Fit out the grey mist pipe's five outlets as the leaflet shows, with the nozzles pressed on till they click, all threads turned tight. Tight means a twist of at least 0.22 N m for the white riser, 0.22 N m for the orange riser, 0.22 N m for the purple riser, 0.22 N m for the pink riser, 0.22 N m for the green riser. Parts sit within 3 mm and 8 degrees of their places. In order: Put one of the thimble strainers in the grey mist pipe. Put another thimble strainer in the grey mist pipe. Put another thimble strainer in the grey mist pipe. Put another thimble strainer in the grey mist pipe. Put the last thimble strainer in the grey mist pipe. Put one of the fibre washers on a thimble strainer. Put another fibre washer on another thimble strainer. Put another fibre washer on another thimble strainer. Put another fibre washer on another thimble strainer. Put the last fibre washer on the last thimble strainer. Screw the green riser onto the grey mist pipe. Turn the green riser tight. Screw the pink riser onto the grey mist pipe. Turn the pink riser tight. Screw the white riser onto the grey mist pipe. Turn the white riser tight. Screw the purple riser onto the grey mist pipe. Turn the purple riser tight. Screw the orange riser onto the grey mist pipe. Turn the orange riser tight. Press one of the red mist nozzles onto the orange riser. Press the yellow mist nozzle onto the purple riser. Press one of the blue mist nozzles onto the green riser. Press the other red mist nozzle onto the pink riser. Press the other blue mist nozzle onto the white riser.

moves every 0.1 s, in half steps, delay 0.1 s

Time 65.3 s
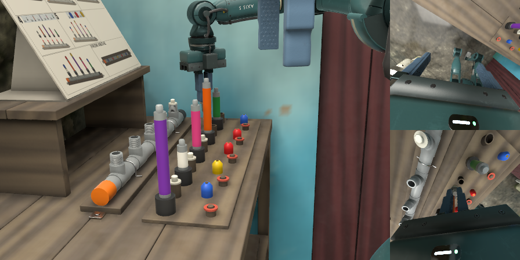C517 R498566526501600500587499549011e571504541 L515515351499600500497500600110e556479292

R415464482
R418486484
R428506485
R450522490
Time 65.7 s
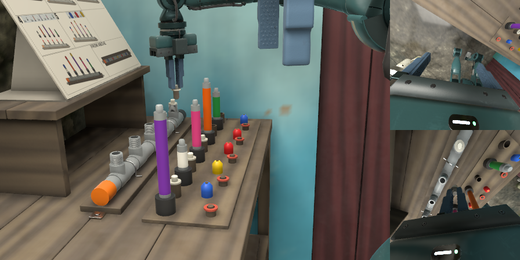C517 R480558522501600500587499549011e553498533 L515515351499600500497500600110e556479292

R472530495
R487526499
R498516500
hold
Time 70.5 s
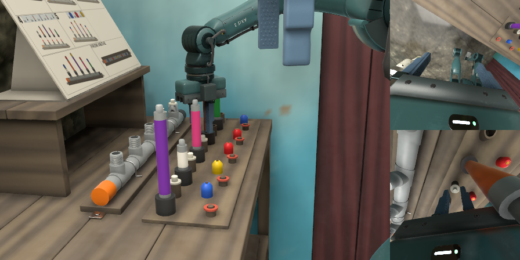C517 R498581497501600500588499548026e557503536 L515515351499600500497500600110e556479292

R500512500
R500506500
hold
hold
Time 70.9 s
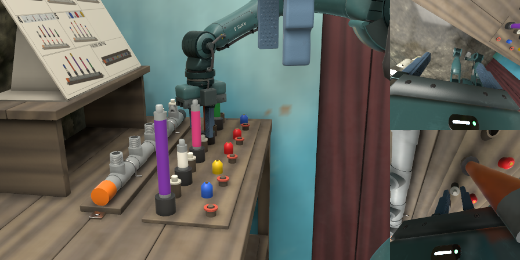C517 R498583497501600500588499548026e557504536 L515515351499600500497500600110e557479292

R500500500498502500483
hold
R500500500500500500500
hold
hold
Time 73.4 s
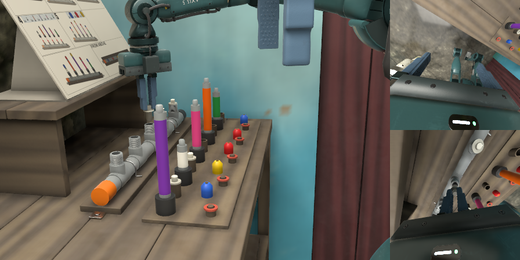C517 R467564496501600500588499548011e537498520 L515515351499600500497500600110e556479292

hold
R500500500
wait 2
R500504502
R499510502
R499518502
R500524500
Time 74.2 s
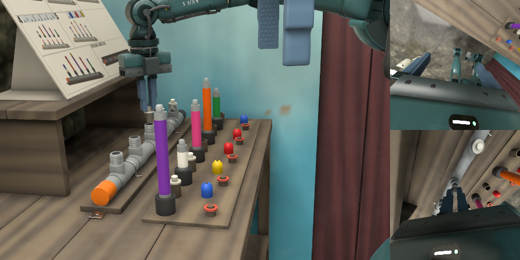C517 R467565497501600500588499548011e537498520 L515515351499600500497500600110e556479292

R500526500
R500524500
R500518500
R500512500
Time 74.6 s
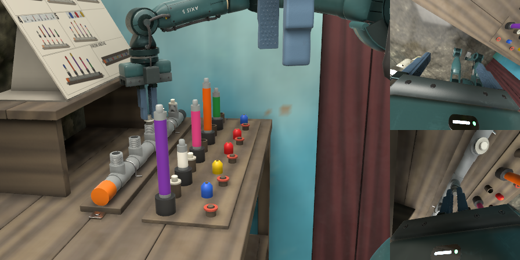C517 R467570497501600500588499548011e536501520 L515515351499600500497500600110e556479292

R500506500
hold
hold
R500500500500500500515
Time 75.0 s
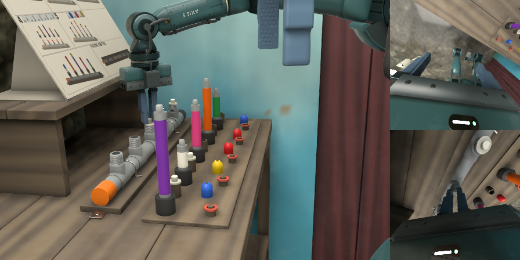C517 R467572497501600500588499548011e536501520 L515515351499600500497500600110e556479292

hold
hold
hold
hold
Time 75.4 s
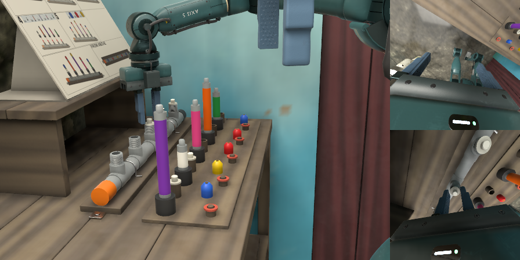C517 R467572497501600500588499548026e536501520 L515515351499600500497500600110e556479292

hold
R501480498
R506462492
R518458473
R531466451e512474505
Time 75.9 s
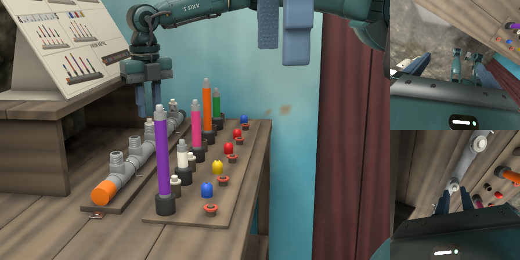C517 R468567495501600500588499548026e537500520 L515515351499600500497500600110e556479292

R543486434
R552506421
R559524421500500500500
R558536428
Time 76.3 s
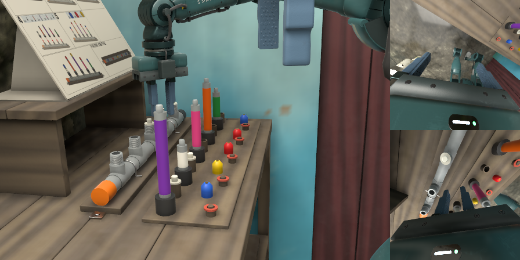C517 R478565480500600500588499548026e538496521 L515515351499600500497500600110e556479292

R557550440
R552556454
R534550473e492508494
R516538488e492508494
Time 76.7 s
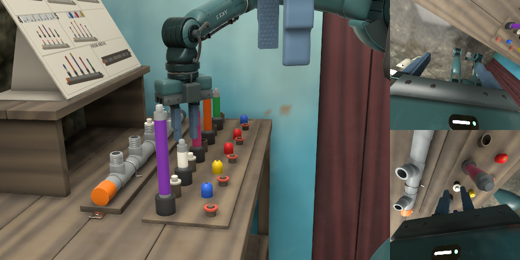C517 R490576468500600501588499548026e538499521 L515515351499600500497500600110e556479292

R503520495
R500508500
R500502500
hold
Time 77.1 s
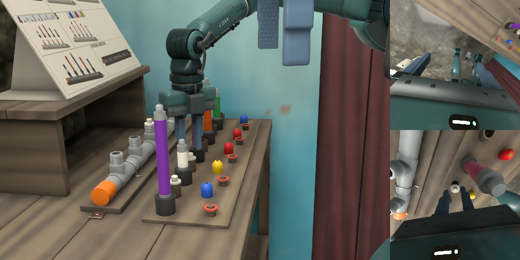C517 R491580467500600500588500548026e537500521 L515515351499600500497500600110e556479292

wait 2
R500510500
R500518500
R500518500
R500512500
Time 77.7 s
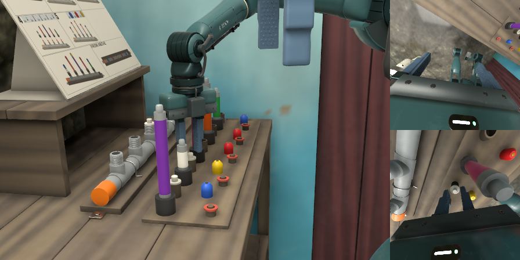C517 R491581467500600500588500548026e536501520 L515515351499600500497500600110e556479292

hold
hold
R500500500500500500484
hold
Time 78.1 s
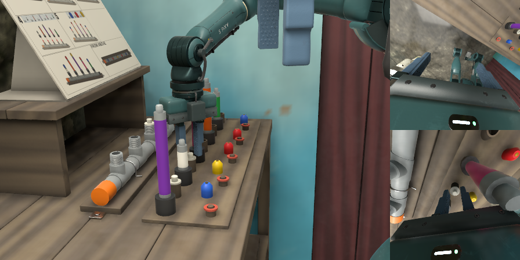C517 R491583467501600500588499548026e536501520 L515515351499600500497500600110e556479292

hold
hold
R500500500500500500497
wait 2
R500490500
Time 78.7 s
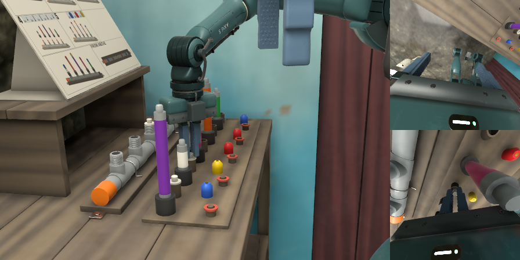C517 R491583467501600500588499548011e536501520 L515515351499600500497500600110e556479292

R500478500
R500466500
R498456500
R486444501
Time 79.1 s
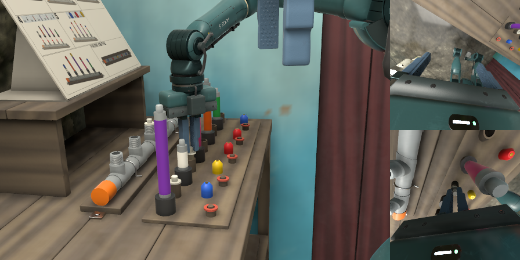C517 R491579467501600500588499548011e537500521 L515515351499600500497500600110e556479292

R472436505
R451434508
R435438510e481474472
R425450513
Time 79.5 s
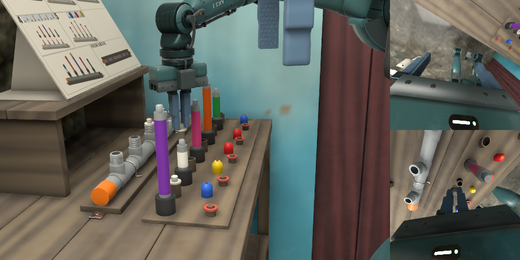C517 R484566468500600500588500548011e537495519 L515515351499600500497500600110e556479292

R421464516
R425486515
R433506513
R455524509
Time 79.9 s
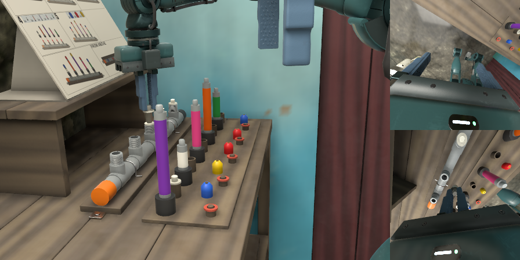C517 R468558471501600500588499548011e530493511 L515515351499600500497500600110e556479292

R474530504
R490524502
R498514500
R500508500
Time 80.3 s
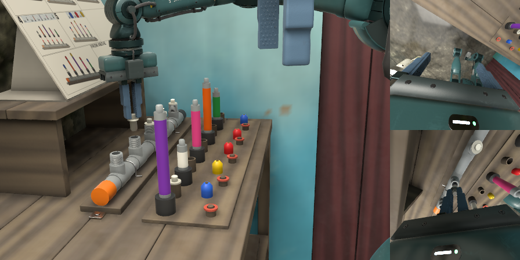C517 R461562472501600500588499548011e526497506 L515515351499600500497500600110e556479292

hold
R500502500
hold
hold
hold
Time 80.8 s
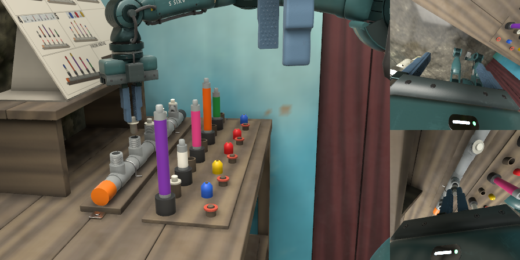C517 R461564472501600500588499548011e526498507 L515515351499600500497500600110e556479292

R500504500
R500508498
R501516498
R502524500
R500528502
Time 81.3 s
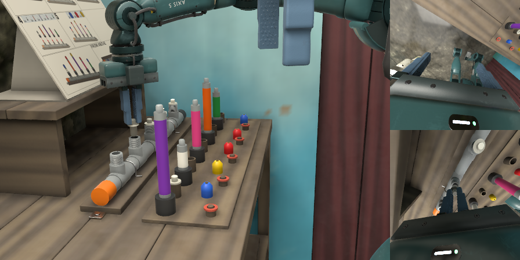C517 R461566472501600500588499548011e526498506 L515515351499600500497500600110e556479292

R498526500
R500518500
R500512500
hold
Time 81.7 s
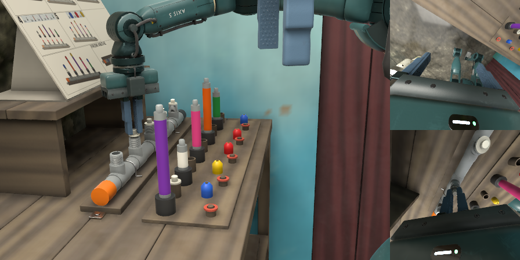C517 R461571472501600500588499548011e526501506 L515515351499600500497500600110e556479292

hold
hold
R500500500500500500515
hold
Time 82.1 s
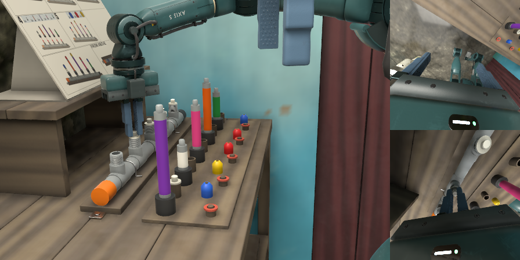C517 R461572472501600500588499548011e526501506 L515515351499600500497500600110e556479292

hold
hold
hold
hold
R501482498
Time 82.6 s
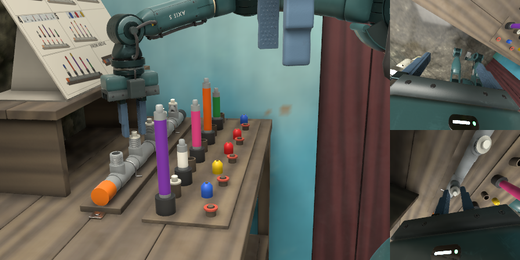C517 R461572472501600500588499548026e526501506 L515515351499600500497500600110e556479292

R504464493
R515456478
R529460460500498500500e506468500
R541474440
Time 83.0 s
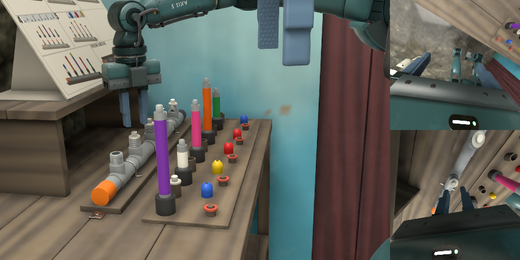C517 R463565469500600500588500548026e526498507 L515515351499600500497500600110e556479292

R549488426500498500500
R553506423
R553518423500498498500
R549530424
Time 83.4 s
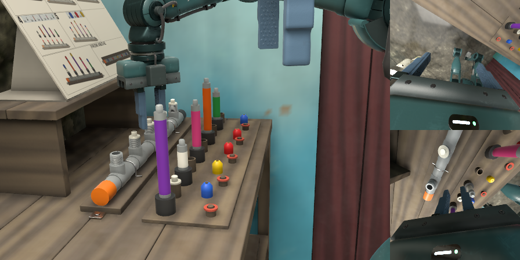C517 R474563453500600501587500549026e526494505 L515515351499600500497500600110e556479292

R542542428500498500500
R531554443
R520558458498498500500
R513550476
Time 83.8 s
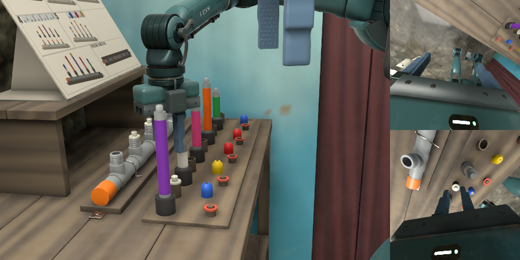C517 R482573439500600501586499550026e523496499 L515515351499600500497500600110e556479292

R504536493e493510487
R500518500e496504493
R500506500500500500500
hold
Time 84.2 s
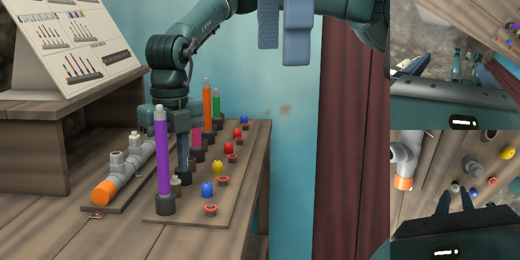C517 R483580437500600500586500551026e521500497 L515515351499600500497500600110e556479292

hold
hold
R500510500
R500518500
R500518500
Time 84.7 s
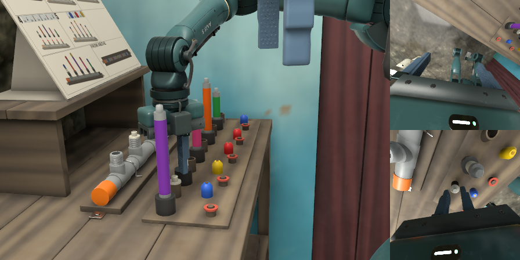C517 R484581437500600500586499551026e521500497 L515515351499600500497500600110e556479292

R498512500
hold
hold
R500500500500498500484
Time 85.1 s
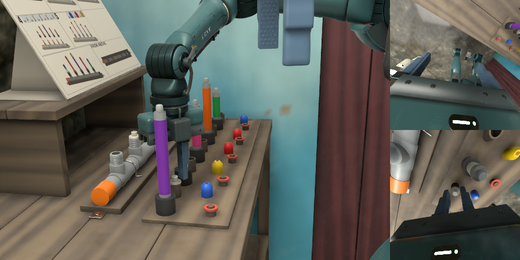C517 R483584437500600500586499551026e521502496 L515515351499600500497500600110e556479292

hold
hold
hold
R502500500500500500497
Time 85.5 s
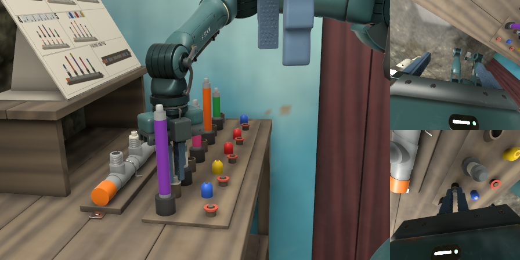C517 R483584437500600500586499551012e521502496 L515515351499600500497500600110e556479292

hold
hold
hold
R498490500
R500478500
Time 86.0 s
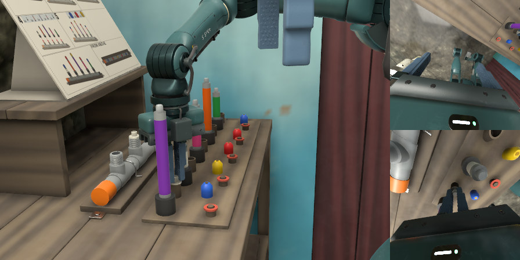C517 R484584437500600500586499551011e521502496 L515515351499600500497500600110e556479292

R500464500
R498456500
R487446505
R472438511
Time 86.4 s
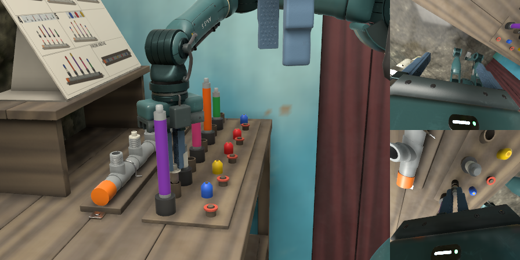C517 R483576437500600500586500551011e521498497 L515515351499600500497500600110e556479292

R453436518
R438440524
R429448528
R425462529
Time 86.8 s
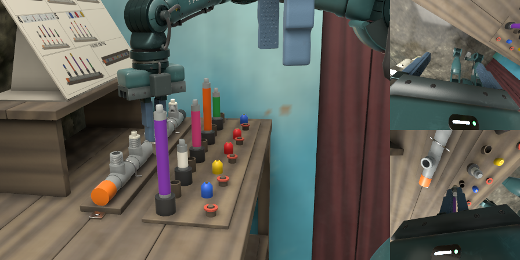C517 R474563441501600500586499551011e522494496 L515515351499600500497500600110e556479292

R431486528
R438508524
R457524517
R476530510
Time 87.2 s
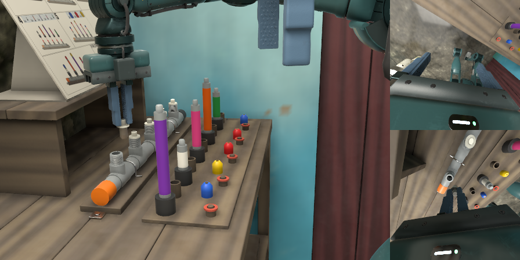C517 R458559447501600500586499551011e519496489 L515515351499600500497500600110e556479292

R490524502
R496514501
R500506500
hold
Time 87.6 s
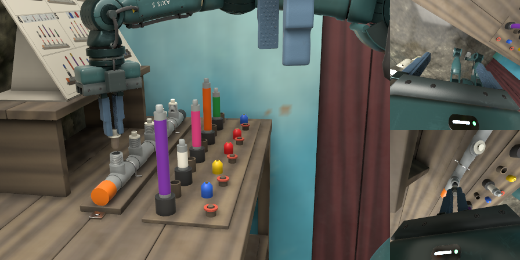C517 R455564448501600500586499551011e518499487 L515515351499600500497500600110e556479292

R500502500
hold
hold
hold
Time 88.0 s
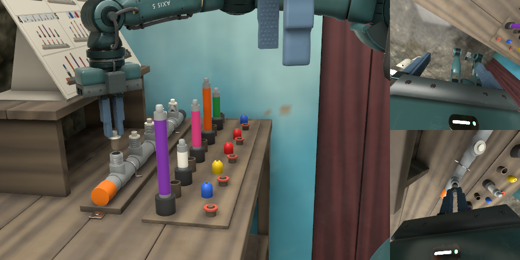C517 R455564448500600500586499551011e518500487 L515515351499600500497500600110e556479292

R500504500
R500508500e500498498
R500516502e497500497
R500522500
R500528500
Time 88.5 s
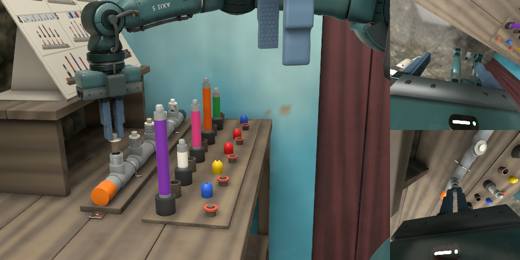C517 R455566448500600501586499551011e518500487 L515515351499600500497500600110e556479292

R500526500
R500520500
R500512500
hold
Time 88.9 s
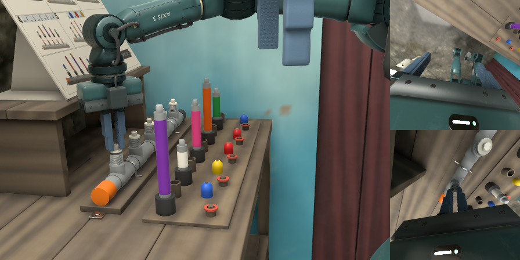C517 R455571448501600500586499551011e517502487 L515515351499600500497500600110e556479292

hold
hold
R500500500500500500515
hold
hold
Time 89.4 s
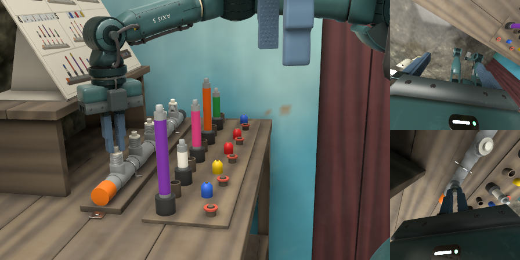C517 R455572448501600500586499551015e517503487 L515515351499600500497500600110e557479292

hold
hold
hold
R502480500500500500512
R510460498
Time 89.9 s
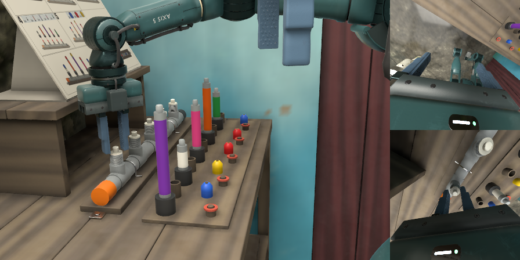C517 R455572448501600500586499551026e517503487 L515515351499600500497500600110e557479292

R535450491
R562454482500502500500
R580462474
R591472467
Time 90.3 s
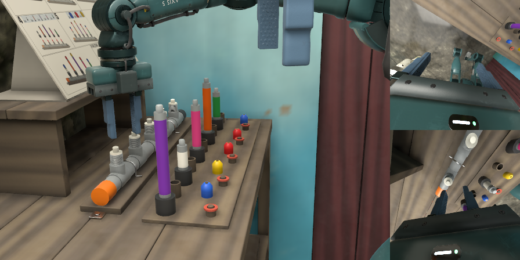C517 R462563446500600500586500551038e520496492 L515515351499600500497500600110e556479292

R596484462
R594494456e514474515
R590502448
R584510440500502498500
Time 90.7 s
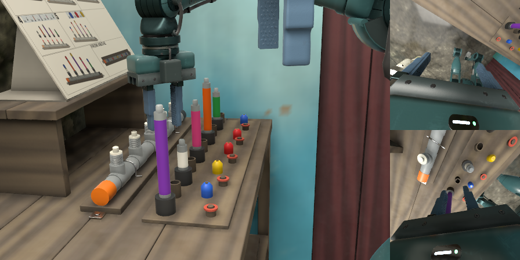C517 R483558438500600500586500551038e524490499 L515515351499600500497500600110e556479292

R566518434
R547528434
R529550443
R514572457
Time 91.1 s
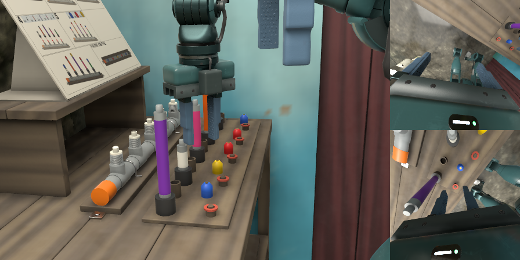C517 R497562424500600500587500550038e522489492 L515515351499600500497500600110e556479292

R503586472
R500588485e485540473
R499568494500502500500
R500544498
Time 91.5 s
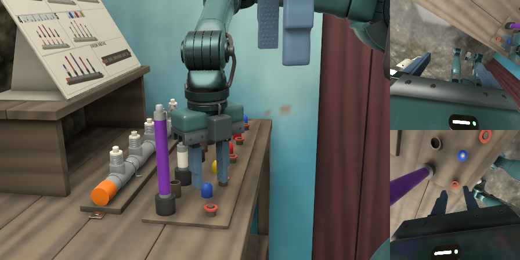C517 R499580417501600501587499550038e517497484 L515515351499600500497500600110e556479292

R500522500
R500508500
hold
hold
